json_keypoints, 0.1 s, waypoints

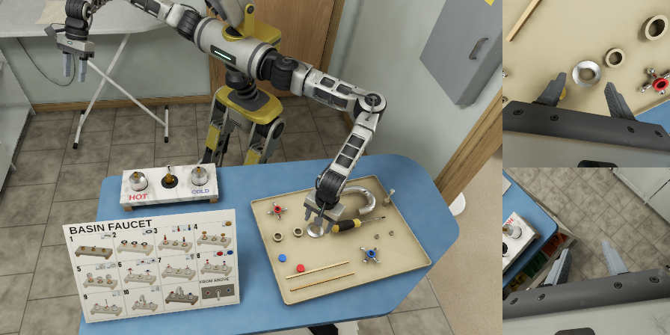R 498 -318 297, 46 12 -88, 24 -97 0, 52. L 289 567 57, 0 0 -100, 5 -100 0, 65. Base. Camera 922 748 1040, -52 -38 -76, -63 77 5
{"right": {"points": [442.1, -332.7, 401.9, 489.2, -283.7, 296.7, 506.5, -353.2, 296.5]}, "left": {"points": [288.8, 566.7, 177.0, 291.3, 524.6, 56.9, 287.4, 609.6, 57.2]}, "base": [0.0, 0.0, 0.000]}

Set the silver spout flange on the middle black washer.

{"right": {"points": [442.3, -333.5, 402.1, 489.0, -284.1, 297.0, 506.8, -353.4, 296.7]}, "left": {"points": [287.6, 565.4, 150.4, 290.1, 523.2, 30.3, 286.2, 608.2, 30.5]}}
